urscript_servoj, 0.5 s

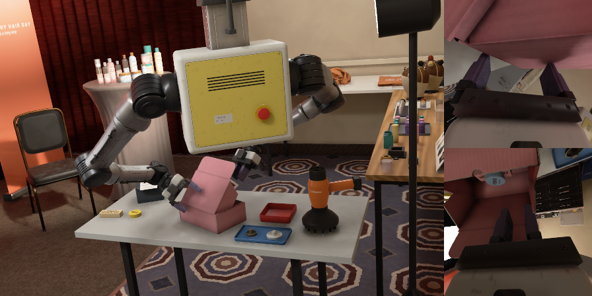R joints 66 32 -106 91 121 -48 -90, 408 -54 168, -40 60 -69, -82 -57 -2, 23. L joints 34 40 -68 86 -76 63 13, 400 141 106, -31 -70 -64, -1 -67 74, 88. Torso joints 529. Base. Camera -1396 223 830, 95 -12 -28, -16 -98 -11
servoj([1.1563, 0.5669, -1.8457, 1.5952, 2.1053, -0.8417, -1.5737]) # right
rq_move(192) # right
servoj([0.5948, 0.7036, -1.1784, 1.5012, -1.3275, 1.0967, 0.2225]) # left
rq_move(18) # left
set_torso([0.529])
set_base([0.000, 0.000, 0.0000])

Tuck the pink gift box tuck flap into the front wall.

servoj([1.4234, 0.4089, -1.9223, 1.5506, 1.9864, -0.9139, -1.2586]) # right
rq_move(93) # right
servoj([0.5956, 0.7035, -1.1800, 1.5020, -1.3303, 1.0963, 0.2265]) # left
